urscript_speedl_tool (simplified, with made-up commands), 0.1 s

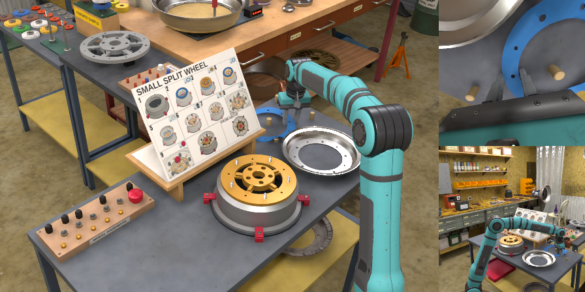R 282 997 1483, -2 100 7, -98 -1 -18, 33. Base. Camera 986, 1 60 80, 100 -2 0

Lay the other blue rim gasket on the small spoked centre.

speedl(in_tool([-0.003, -0.007, -0.029, -0.01, 0.02, 0.00]), a=5)
rq_move(181)
set_base([0.000, 0.000, 0.00])
